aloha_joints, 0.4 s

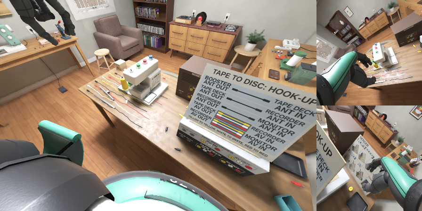R joints 85 85 -79 89 104 -58 -10, 498 -449 343, -3 16 -99, 98 22 1, 47, tips 15 16 124, 23 78 125, 7 78 126, -10 40 66, -22 39 60. L joints 113 107 -63 127 98 -89 22, 318 398 548, 14 0 -99, -99 0 -14, 40, tips 15 -19 125, 24 -74 126, 6 -74 125, -10 -40 66, -21 -40 59. Torso joints 332. Base. Head 20 48. Camera 93 27 644, 59 23 -77, 34 -94 -2
[1.978, 1.865, -1.101, 2.217, 1.708, -1.551, 0.376, 0.41, 0.015, -0.019, 0.125, 0.024, -0.074, 0.126, 0.006, -0.074, 0.125, -0.010, -0.040, 0.066, -0.021, -0.040, 0.059, 1.482, 1.490, -1.377, 1.559, 1.822, -1.010, -0.166, 0.49, 0.015, 0.016, 0.124, 0.023, 0.078, 0.125, 0.007, 0.078, 0.126, -0.010, 0.040, 0.066, -0.022, 0.039, 0.060, 0.332, 0.000, 0.000, 0.000, 0.349, 0.838]

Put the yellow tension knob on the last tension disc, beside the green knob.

[1.978, 1.865, -1.101, 2.217, 1.708, -1.551, 0.376, 0.42, 0.016, -0.019, 0.125, 0.024, -0.075, 0.126, 0.006, -0.074, 0.125, -0.010, -0.040, 0.066, -0.021, -0.040, 0.059, 1.321, 1.459, -1.442, 1.494, 1.922, -0.823, -0.352, 0.49, 0.015, 0.015, 0.124, 0.023, 0.078, 0.125, 0.007, 0.078, 0.126, -0.010, 0.040, 0.066, -0.022, 0.039, 0.060, 0.332, 0.000, 0.000, 0.000, 0.349, 0.838]
